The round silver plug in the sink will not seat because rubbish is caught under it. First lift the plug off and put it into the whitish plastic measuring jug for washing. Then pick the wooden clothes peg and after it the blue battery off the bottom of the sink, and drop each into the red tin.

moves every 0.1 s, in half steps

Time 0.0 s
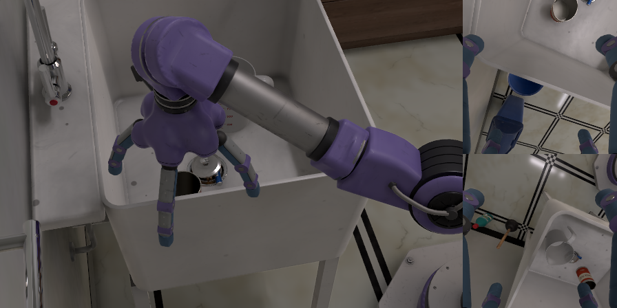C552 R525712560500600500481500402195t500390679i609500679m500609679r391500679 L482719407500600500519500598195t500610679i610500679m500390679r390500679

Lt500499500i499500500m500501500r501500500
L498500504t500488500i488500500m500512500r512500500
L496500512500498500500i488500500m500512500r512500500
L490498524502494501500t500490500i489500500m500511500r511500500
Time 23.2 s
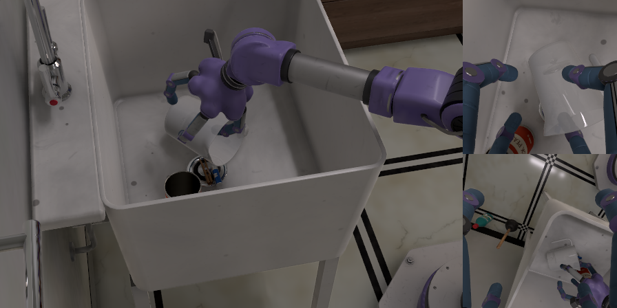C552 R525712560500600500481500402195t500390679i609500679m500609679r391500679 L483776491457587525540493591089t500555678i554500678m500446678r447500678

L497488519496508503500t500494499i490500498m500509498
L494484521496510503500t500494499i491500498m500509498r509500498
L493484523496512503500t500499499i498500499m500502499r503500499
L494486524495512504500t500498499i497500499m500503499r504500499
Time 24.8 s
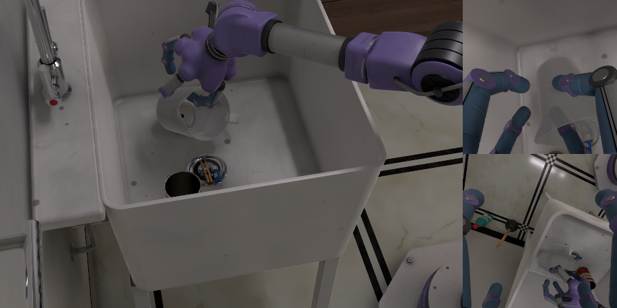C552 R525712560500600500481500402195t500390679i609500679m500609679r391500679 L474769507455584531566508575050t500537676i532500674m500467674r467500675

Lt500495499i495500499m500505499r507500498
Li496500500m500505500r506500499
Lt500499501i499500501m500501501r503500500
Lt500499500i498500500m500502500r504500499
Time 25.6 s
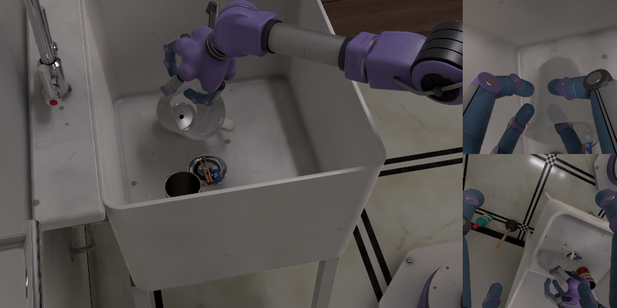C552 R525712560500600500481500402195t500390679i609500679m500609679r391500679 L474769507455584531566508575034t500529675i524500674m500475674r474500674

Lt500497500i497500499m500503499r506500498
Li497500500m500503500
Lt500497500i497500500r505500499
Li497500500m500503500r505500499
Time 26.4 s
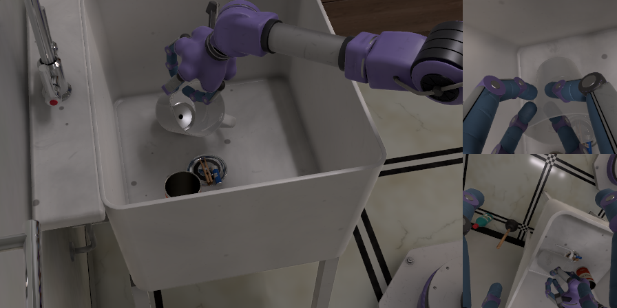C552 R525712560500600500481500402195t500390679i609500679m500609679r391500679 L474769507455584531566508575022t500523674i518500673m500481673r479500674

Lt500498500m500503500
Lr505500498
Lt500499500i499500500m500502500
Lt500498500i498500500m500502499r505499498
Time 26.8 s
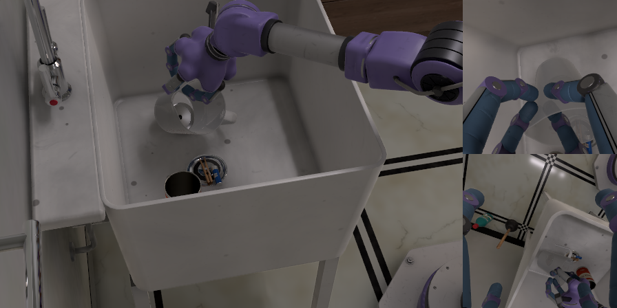C552 R525712560500600500481500402195t500390679i609500679m500609679r391500679 L474769507455584531566508575019t500521674i516500672m500483673r481501674

Lm500502499r505499498
Lt500498500r505499498
Lt500498500i498500500m500503500r506499498
Lt500501501i502500502m499498502r501499500
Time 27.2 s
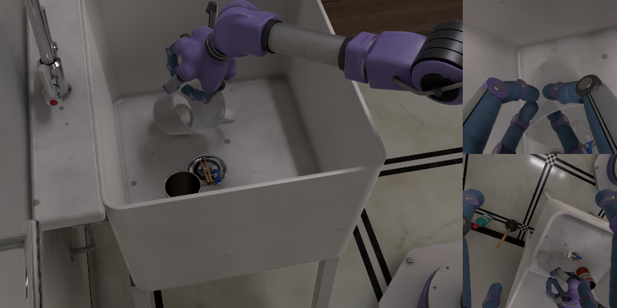C552 R525712560500600500481500402195t500390679i609500679m500609679r391500679 L474769507455584531566508575015t500519675i514500672m501484673r482501674

Lt500504503i506500504m499495504r498499502
Lt500503502i504500503m499497502r500499501
L500500500t500502501i504500502m499497502r499500501
Lt500498500i499500500m500501500r503500500
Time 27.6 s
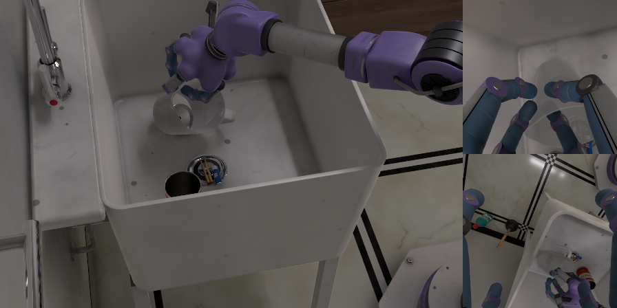C552 R525712560500600500481500402195t500390679i609500679m500609679r391500679 L474769507455584531566508575022t500522677i519500676m500481675r481500676

Lt500497499i497500499m500503499r504500498
Lt500496498i495500498m500504498r506500497
L501500498498500499500t500498499i497500499m499502499r503500498
L503496499499500497500t500501500i501500500m499500500r501500499
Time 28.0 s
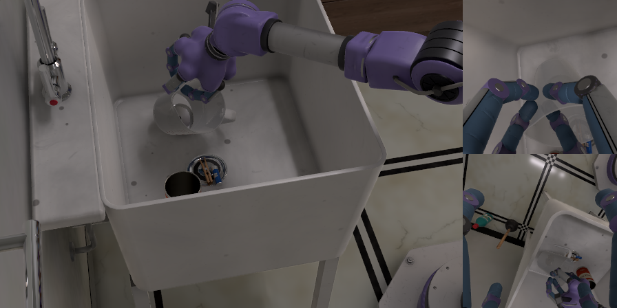C552 R525712560500600500481500402195t500390679i609500679m500609679r391500679 L474769507455584530566508574017t500519676i515500674m501483675r482500675

L508492497497500496500t500499500i501500500m499501500r502500499
L513488496496500494500t500501501i502500501m499500501r501500500
L516484495495500493500m500499501
L517480493495500493500t500502501i502500501m500498501r501500500
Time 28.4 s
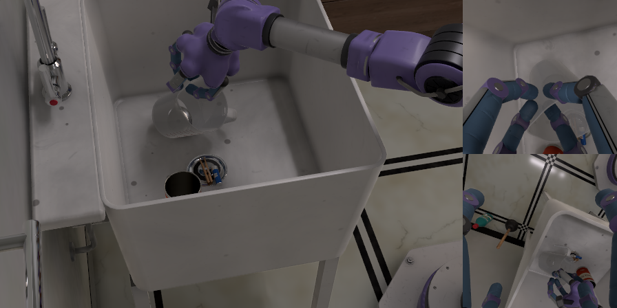C552 R525712560500600500481500402195t500390679i609500679m500609679r391500679 L477766506459587528567507574018t500520677i517500675m500482676r481500677

L517480493495500493500t500500499i500500501m500500499r503500499
L515482492495500493500t500499499i498500499m500502499r504500498
L514488494495500493500t500497499i496500498m500504498r506500497
L511490496t500496499i495500497m500505498r507500496
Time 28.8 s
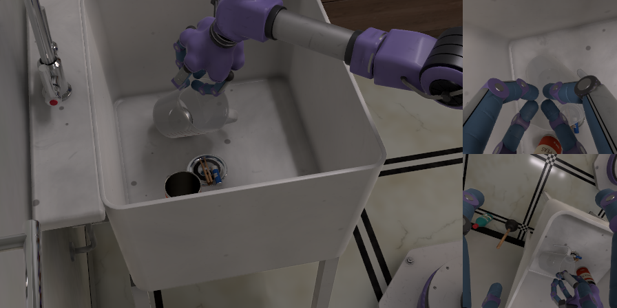C552 R525712560500600500481500402195t500390679i609500679m500609679r391500679 L481763505463589525567507574015t500519676i515500674m500484674r485500675

L507494499497500496500t500496498i494500497m500506497r506500497
Lt500496499i495500498m500505498r505500498
L500500500t500497499m500504498r504500499
Lt500504504i507500506m500494506r493500506
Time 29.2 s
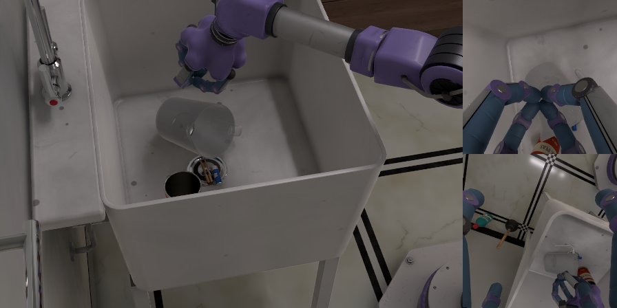C552 R525712560500600500481500402195t500390679i609500679m500609679r391500679 L481762505464590524567507574008t500515675i512500673m500487673r489500673

Lt500503504i506500506m500494506r494500506
Lt500502504i504500505m500496505r496500505
Lt500497501i498500501m500502501r502500501
Lt500495500i496500500m500505500r505500500
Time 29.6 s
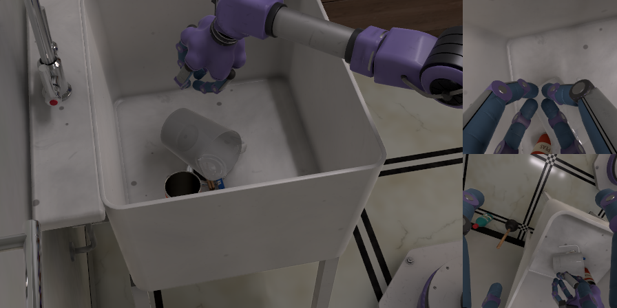C552 R525712560500600500481500402195t500390679i609500679m500609679r391500679 L481762505464590524567507574014t500517679i516500679m500483679r485500679

Lt500495500i495500500m500506500r505500500
Lt500495500i496500500m500505500r505500500
Lt500495500i495500500m500506500r505500500
Lt500501500i502500500m500499500r499500500
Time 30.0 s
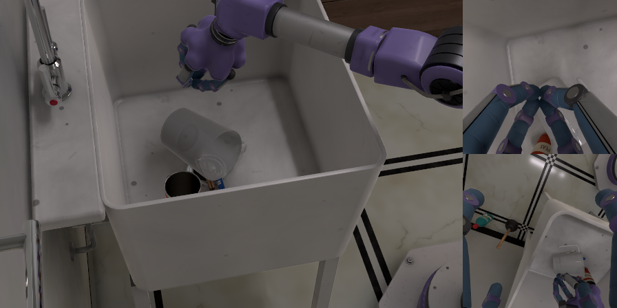C552 R525712560500600500481500402195t500390679i609500679m500609679r391500679 L481762505464590524567507574005t500512680i513500680m500487680r488500680

L501500494t500507499i507500499m500493499r492500499
L505502487t500501499i501500499m500499499r498500499
L508504475498500499500t500511500i511500500m500488500r488500500
L511504465t500503500i504500500m500496500r496500500
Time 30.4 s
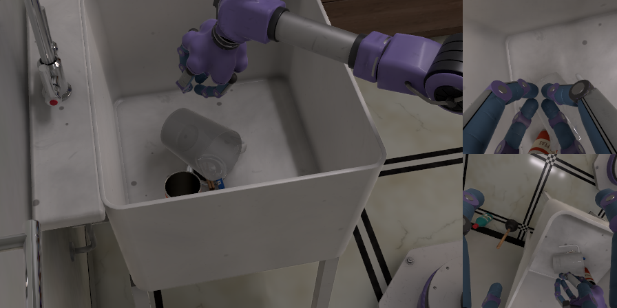C552 R525712560500600500481500402195t500390679i609500679m500609679r391500679 L482763501464590524567507574019t500520679i519500679m500481679r481500679

L514504455496500498500t500515500i515500500m500485500r485500500
L515506449496500498500t500505500i504500500m500497500r496500500
L516508447496500498500t500513500i513500500m500487500r487500500
L516510446496500498500t500513500i514500500m500485500r485500500
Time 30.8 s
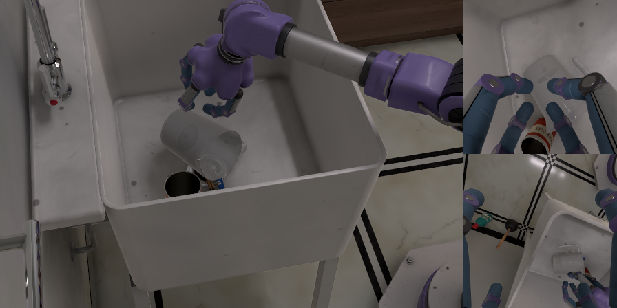C552 R525712560500600500481500402195t500390679i609500679m500609679r391500679 L486764491465591522567508574041t500531679i529500678m500471679r471500679

L518512446
L518514446
L521522450501500498500
L522528457504500497500m500499500r499500500
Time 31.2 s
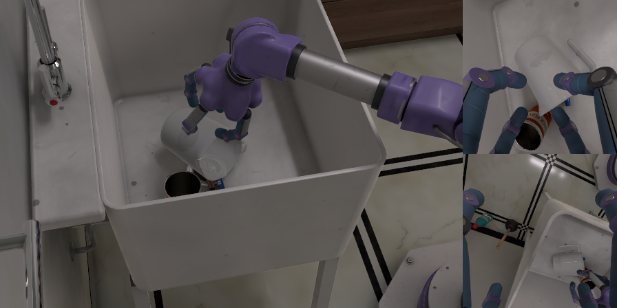C552 R525712560500600500481500402195t500390679i609500679m500609679r391500679 L490768480466591522567507573061t500540679i540500679m500459679r459500679

L518534473507498499500
L513536491511498501500
L510530507511498501500
L506522510508498502500
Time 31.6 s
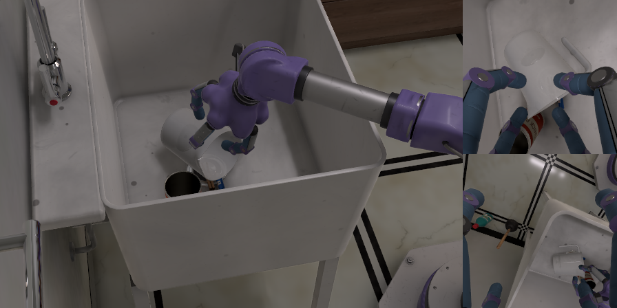C552 R525712560500600500481500402195t500390679i609500679m500609679r391500679 L492774479465590528566503575062t500540679i540500679m500459679r459500679

hold
L501506503
hold
L500500500
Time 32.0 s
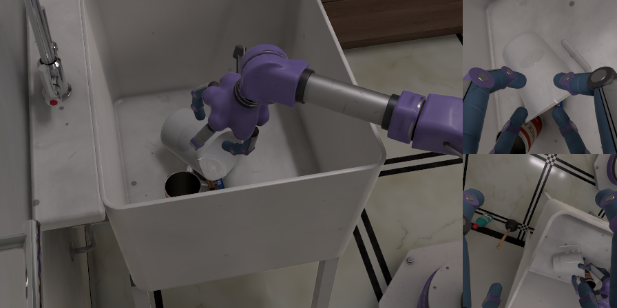C552 R525712560500600500481500402195t500390679i609500679m500609679r391500679 L493775479465589528566502575062t500540679i540500679m500459679r459500679

hold
L500500500
L496500503
L492502507
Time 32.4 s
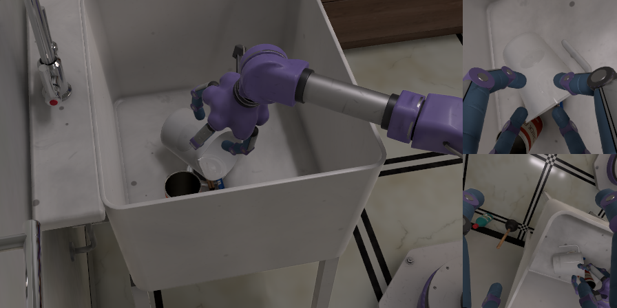C552 R525712560500600500481500402195t500390679i609500679m500609679r391500679 L492775480465589528566502575062t500540679i540500679m500459679r459500679

L487504512503500499500
L486504513
L484504514500500500500
L485502517
